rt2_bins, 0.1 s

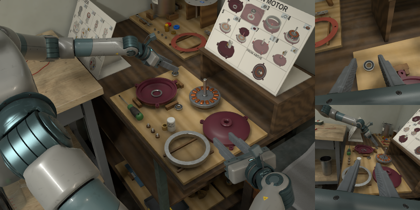R 563 -233 252, 20 95 -26, 98 -20 0, 40. L 790 391 75, 73 -9 -67, -11 -99 0, 55. Base. Camera 50 -782 1055, 36 66 -66, 84 -54 -8

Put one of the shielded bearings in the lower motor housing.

0 128 128 128 128 128 128 175 131 128 120 128 128 128 146 128 128 128
